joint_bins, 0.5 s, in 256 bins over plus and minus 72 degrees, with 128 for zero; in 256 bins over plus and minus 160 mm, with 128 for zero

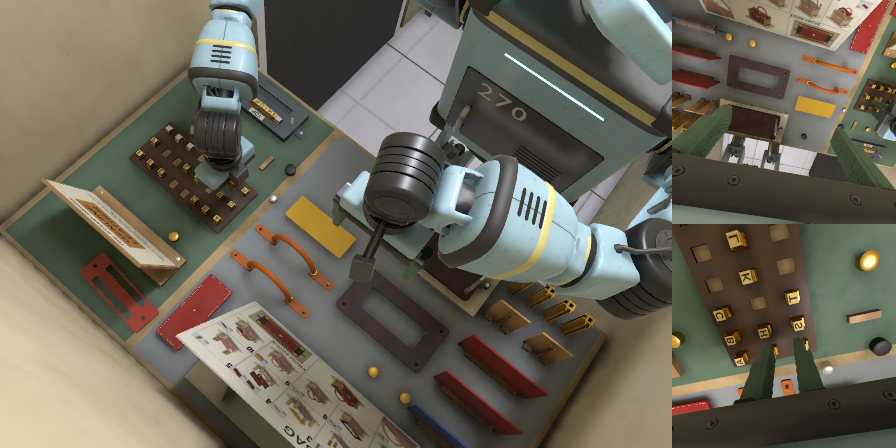R joints 72 65 -81 99 76 -75 126, 424 -395 60, 0 1 -100, -100 2 0, 22. L joints 117 -2 -81 65 -78 104 -110, 459 -60 396, 0 0 -100, 0 -100 0, 110. Torso joints 505. Base. Camera 729 6 1115, -33 -16 -93, -62 78 9

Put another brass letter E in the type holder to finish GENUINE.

126 120 128 119 126 129 127 50 128 128 128 128 128 128 128 255 128 128 128 128
